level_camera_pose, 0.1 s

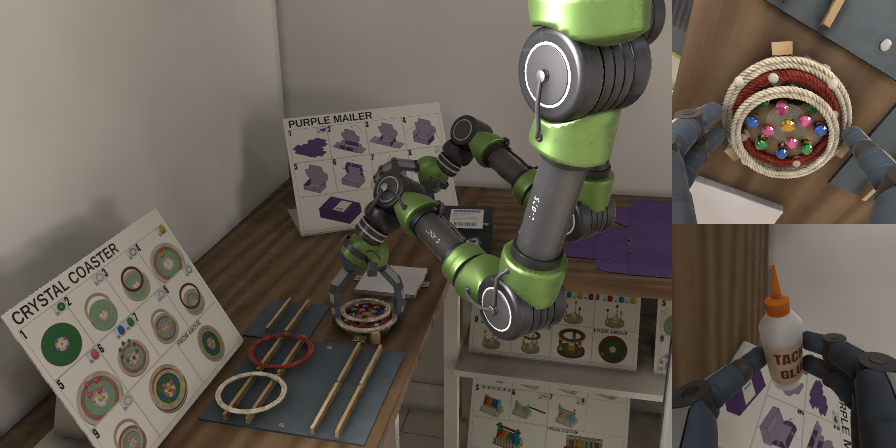R 75 612 1726, -98 21 1, -21 -98 -5, 26, tips 0 -22 145, 12 21 146, -12 22 146. L 23 724 1352, 1 100 -1, -100 1 -7, 103, tips 0 61 146, 12 -60 147, -12 -60 147. Base. Camera 1546, -2 38 93, 100 5 0
R519653682402521501479402495026t500500500i500500500m500500500 L506681588501600499400501493103t500500500i500500500m500500500 B500500500

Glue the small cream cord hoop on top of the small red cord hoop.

R519653682402521501479402495011t500508498i500494498m500493498 L506679588501600499400501493108t500502500i500499500m500499500
